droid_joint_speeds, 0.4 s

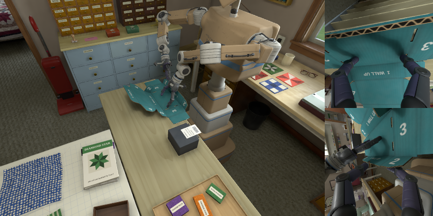R joints 73 59 -111 120 -5 1 -121, 346 -111 64, 24 83 -49, -13 -48 -87, 44, tips 0 -34 146, 0 27 146. L joints 97 -9 -120 89 -60 -21 92, 436 20 18, 46 -6 -89, 12 99 -1, 100, tips 0 59 146, 0 -58 146. Torso joints 545. Base. Camera 823 787 781, -31 -64 -70, -90 43 0

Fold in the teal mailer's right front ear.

[0.30, -0.21, 0.10, -0.37, -0.42, 0.45, 0.13, 0.60, 0.000, 0.000, 0.000, 0.000, 0.006, 0.001, 0.00, 0.00, 0.00, 0.01, 0.00, 0.00, 0.00, 0.32, 0.000, 0.008, 0.000, 0.000, -0.012, -0.001, 0.000, 0.000, 0.000, 0.000]
